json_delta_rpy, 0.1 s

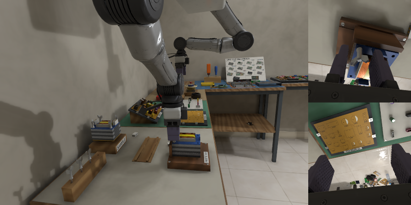R 143 -260 253, 0 0 -100, 1 -100 0, 94. L 79 271 107, -1 0 -100, 17 -99 0, 36. Base. Camera -59 857 379, 32 -92 -25, -95 -31 -7

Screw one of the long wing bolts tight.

{"left": {"position": {"x": -0.1, "y": 0.3, "z": 0.0}, "rotation": {"roll": 0.2, "pitch": -0.1, "yaw": 12.9}}}
